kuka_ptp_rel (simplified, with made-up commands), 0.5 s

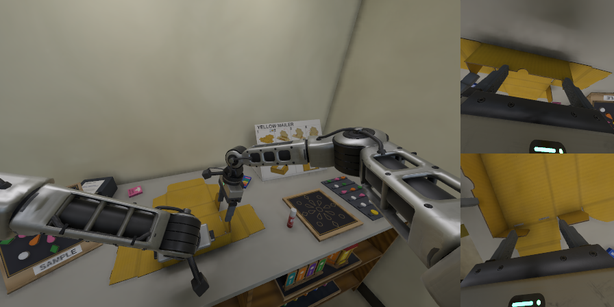R joints 92 34 -110 81 -75 63 -47, 511 -139 856, 1 22 -97, 100 -1 1, 85. L joints 99 9 -118 112 60 -71 114, 409 0 857, 47 1 -88, -1 100 1, 110. Torso joints 386. Base. Camera 123 -29 1288, 84 -29 -46, -32 -95 0

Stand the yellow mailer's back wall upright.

R: PTP_REL {A1 -0.72, A2 -1.87, A3 0.79, A4 -4.25, A5 1.05, A6 1.04, A7 -2.34}
R: GRIP(85.9)
L: PTP_REL {A1 -0.02, A2 0.34, A3 0.06, A4 -0.78, A5 0.25, A6 0.48, A7 -1.04}
SET_base({forward -0.2, left 0.0, turn_left -0.04})
